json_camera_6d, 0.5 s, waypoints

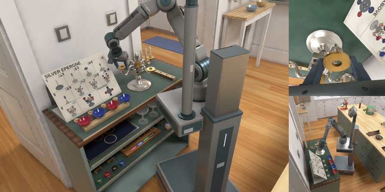R -140 -186 1426, 17 54 82, -96 -9 26, 53. Base. Camera 839, -7 -83 -55
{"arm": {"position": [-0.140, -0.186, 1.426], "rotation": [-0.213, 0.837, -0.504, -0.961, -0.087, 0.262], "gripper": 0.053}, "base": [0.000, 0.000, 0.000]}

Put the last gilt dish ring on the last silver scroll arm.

{"arm": {"position": [-0.140, -0.180, 1.430], "rotation": [-0.212, 0.837, -0.504, -0.962, -0.088, 0.259], "gripper": 0.043}, "base": [0.000, 0.000, 0.000]}
